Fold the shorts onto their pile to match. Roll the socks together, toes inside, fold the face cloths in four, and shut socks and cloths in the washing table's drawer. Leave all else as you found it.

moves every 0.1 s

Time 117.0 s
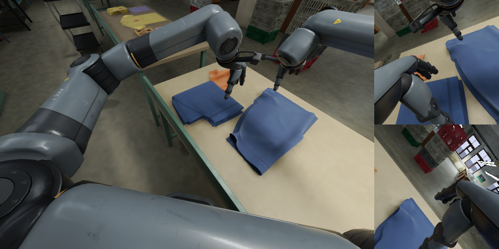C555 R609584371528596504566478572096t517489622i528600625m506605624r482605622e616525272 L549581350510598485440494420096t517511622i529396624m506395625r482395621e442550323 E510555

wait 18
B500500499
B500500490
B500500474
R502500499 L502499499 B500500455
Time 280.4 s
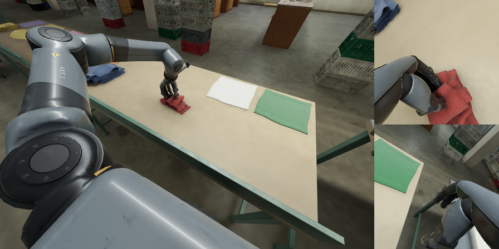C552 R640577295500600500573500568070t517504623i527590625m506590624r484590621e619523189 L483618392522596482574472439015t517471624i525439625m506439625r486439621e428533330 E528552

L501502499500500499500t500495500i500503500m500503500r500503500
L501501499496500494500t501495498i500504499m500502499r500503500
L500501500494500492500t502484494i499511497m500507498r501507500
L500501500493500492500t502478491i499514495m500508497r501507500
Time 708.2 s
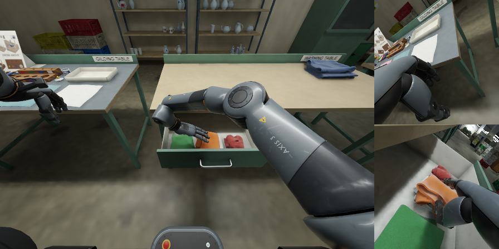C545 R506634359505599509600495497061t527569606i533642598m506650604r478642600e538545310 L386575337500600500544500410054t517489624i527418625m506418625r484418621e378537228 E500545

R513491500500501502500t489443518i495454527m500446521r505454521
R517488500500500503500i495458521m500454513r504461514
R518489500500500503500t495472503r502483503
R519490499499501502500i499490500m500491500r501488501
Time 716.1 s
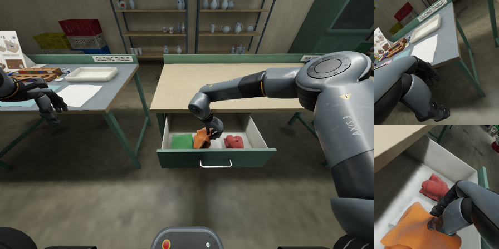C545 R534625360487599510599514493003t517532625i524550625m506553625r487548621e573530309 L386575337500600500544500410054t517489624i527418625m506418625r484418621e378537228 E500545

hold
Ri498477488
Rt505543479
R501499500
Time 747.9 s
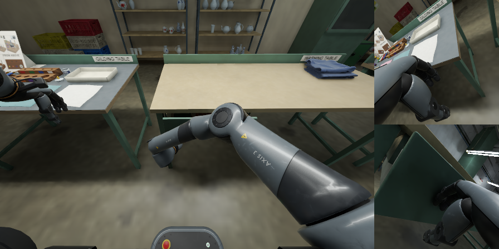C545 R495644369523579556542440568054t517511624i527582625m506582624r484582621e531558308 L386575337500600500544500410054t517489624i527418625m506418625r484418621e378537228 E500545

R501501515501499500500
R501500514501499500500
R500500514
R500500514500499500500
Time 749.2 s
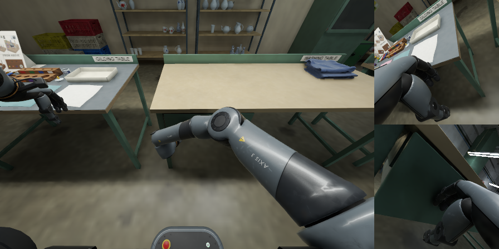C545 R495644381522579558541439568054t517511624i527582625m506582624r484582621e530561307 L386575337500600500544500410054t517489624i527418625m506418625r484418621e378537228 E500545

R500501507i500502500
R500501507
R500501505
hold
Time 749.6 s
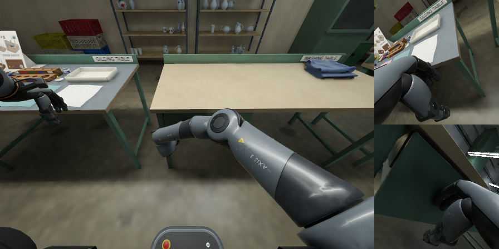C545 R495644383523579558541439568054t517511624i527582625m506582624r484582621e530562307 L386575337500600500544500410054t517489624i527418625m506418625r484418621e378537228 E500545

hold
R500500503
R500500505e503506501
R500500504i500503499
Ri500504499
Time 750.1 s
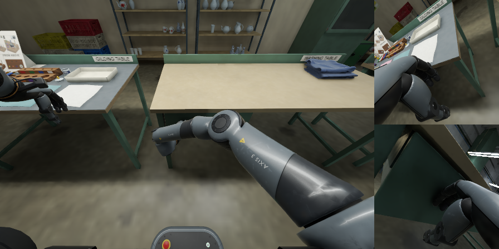C545 R495644384523579557541439568054t517511624i527581625m506582624r484582621e531563307 L386575337500600500544500410054t517489624i527418625m506418625r484418621e378537228 E500545

hold
R500500501
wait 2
R500500503
R500500504i500504501
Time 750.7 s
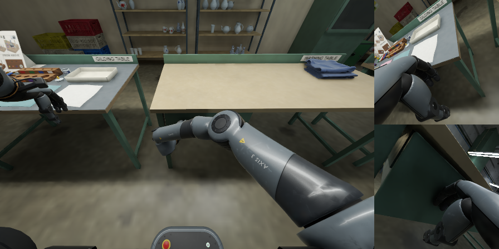C545 R495645385522579557541439568054t517511624i527581624m506582624r484582621e531563307 L386574337500600500544500410054t517489624i527418625m506418625r484418621e378537228 E500545

R500500503
hold
hold
R501500503
R501500505
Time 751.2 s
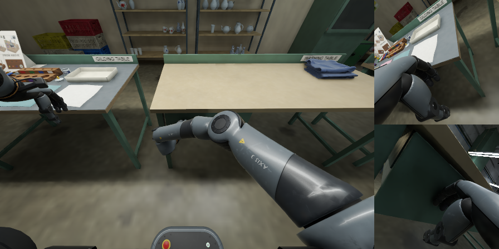C545 R495645385522579557541439568054t517511624i527582625m506582624r484582621e531563307 L386575337500600500544500410054t517489624i527418625m506418625r484418621e378537228 E500545

hold
hold
hold
R500500488t500495500i501512500m500506501r499506500 Lt500505500i501494500m500494500r499494500
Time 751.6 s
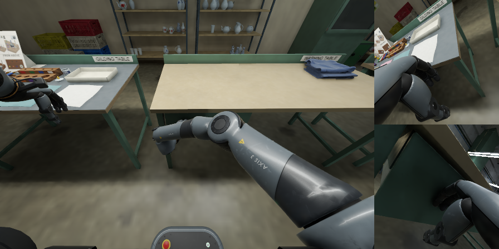C545 R495644386522579558541439567054t517511624i527580625m506582624r484582621e531564307 L386574337500600500544500410054t517489624i527418625m506418625r484418621e378537229 E500545

R501500474t500489500i502520499m500511501r499511500 Lt500511500i501489500m500488500r499489500
R501498466t500484499i502517498m500516500r499514500 Lt500516500i501484500m500484500r499484500
R501496465t500483499i501513499m500517500r499516500 Lt500517499i501487501m500483500r498483500
R501495466t500486498i501508499m500515499r499514500 Lt500514498i501490500m500486500r499489500
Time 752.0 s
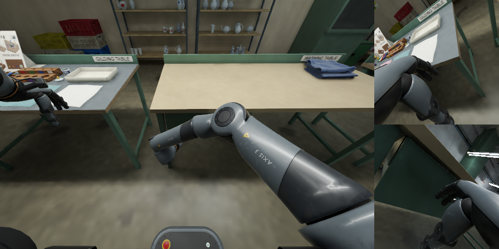C545 R496643373522579558541439568088t517495624i529602624m506598625r483597621e532558308 L386575337500600500544500410086t517505624i528402625m506402625r483401621e378537228 E500545

R502494469r499510500 Li501493499r499493500
R505491471498500500500 Li501495499r500496500
R510487472495499501500m500501500r500501500
R519482474494499502500
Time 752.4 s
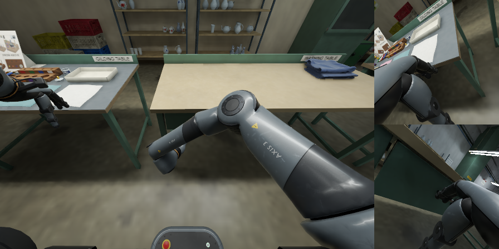C545 R499638358520581555541442571096t517488622i529603624m506607624r482607621e536550310 L386575337500600500544500410096t517513622i529395624m506393625r482393621e378537228 E500545

R526478476494499502500
R532474478493499501500e535464504
R535471481493498501500e541463501
R535471484493498502500e541462496
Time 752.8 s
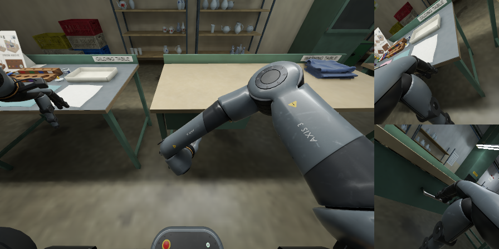C545 R512627349516587547540450577096t517488622i529603624m506607624r482607621e550535311 L386575337500600500544500410096t517513622i529396624m506393625r482393621e378537228 E500545

R533473487492499502500
R532473491491499502500
R532473492491498502500
R532474493491497502500
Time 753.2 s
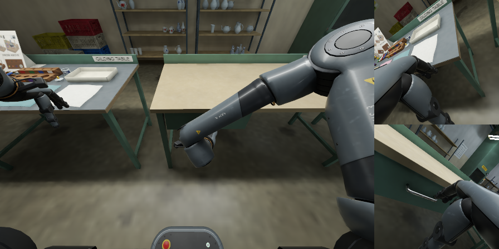C545 R526615345511592536539462584096t517488622i529603624m506607624r482607621e569519306 L386575337500600500544500410096t517513622i529396624m506393625r482393621e378537228 E500545

R531475494491498502500
R531475494490498501500
R531475495491498501500
R530475497492498502500
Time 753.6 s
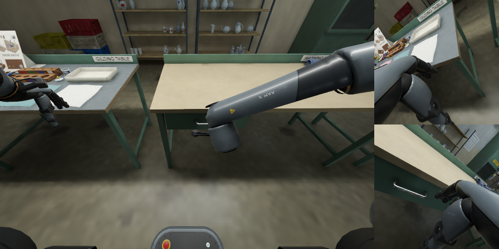C545 R540605342508597524536475590096t517488622i529603624m506607624r482607621e590508292 L386575337500600500544500410096t517513622i529396624m506393625r482393621e378537228 E500545

R529476498492498502500
R529477498492498502500
R527478499492498502500
R526480500493498501500
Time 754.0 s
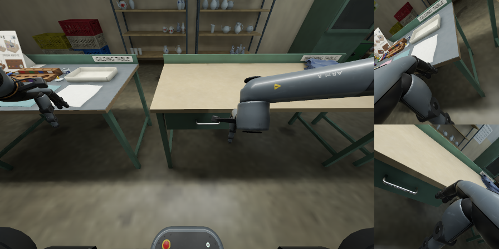C545 R551595341504599513534487593096t517488622i529603624m506607624r482607621e607508274 L386574337500600500544500410096t517513622i529396624m506393625r482393621e378537228 E500545

R523482501494498501500e527515470
R514489501496499501500e517513483
hold
hold
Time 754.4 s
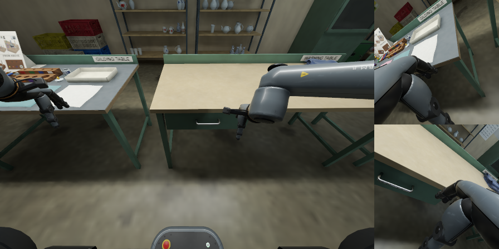C545 R556591341502600508532491594096t517488622i529603624m506607624r482607621e615512265 L386575337500600500544500410096t517513622i529396624m506393625r482393621e378537228 E500545

hold
hold
R501500499
hold
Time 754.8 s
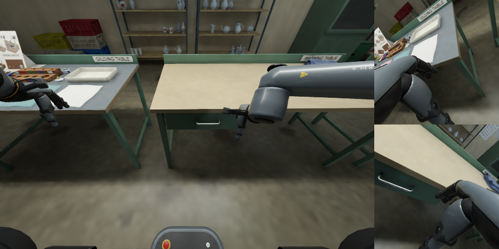C545 R557591341503600508532491594096t517488622i529603624m506607624r482607621e615512265 L386575337500600500544500410096t517513622i529396624m506393625r482393621e378537228 E500545

hold
hold
hold
hold
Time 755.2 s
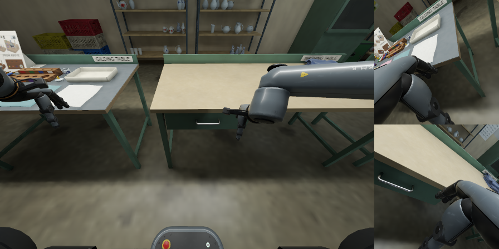C545 R557591341503600508532491594096t517488622i529603624m506607624r482607621e615512265 L386575337500600500544500410096t517513622i529396624m506393625r482393621e378537228 E500545

hold
hold
hold
hold
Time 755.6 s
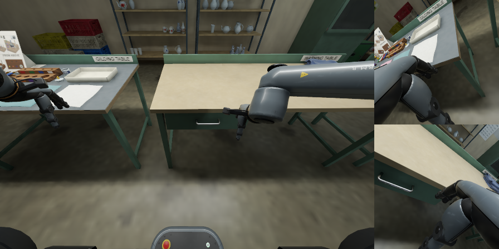C545 R557591341503600508532491594096t517488622i529603624m506607624r482607621e615512265 L386575337500600500544500410096t517513622i529396624m506393625r482393621e378537228 E500545

done
